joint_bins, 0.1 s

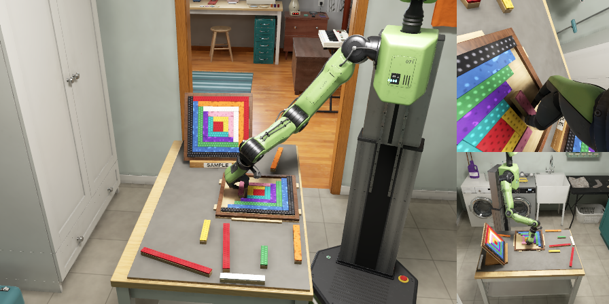R joints 18 32 70 -101 43, 401 -480 43, -56 10 -82, 32 -89 -33, 8, tips 16 31 124, 15 62 125, 7 45 62, -10 43 56. Torso joints 827. Base. Camera 1701 67 946, -80 -37 -47, -42 91 0

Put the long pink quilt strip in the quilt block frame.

129 127 127 128 128 0 128 128 128 128 128 128 128 128 128 128 128 128 128 128 128 128
